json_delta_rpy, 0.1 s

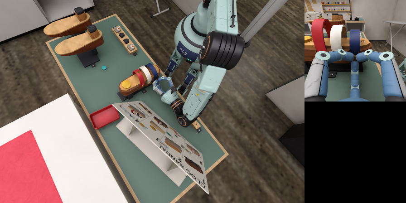R 381 0 82, -23 -97 0, -84 20 -50, 7, tips 0 -12 132, 9 6 132, -11 5 132. Base. Camera 708 186 746, -31 -18 -94, -65 75 7

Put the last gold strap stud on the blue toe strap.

{"arm": {"position": {"x": 0.2, "y": -2.0, "z": 0.4}, "grip": 0.00}}
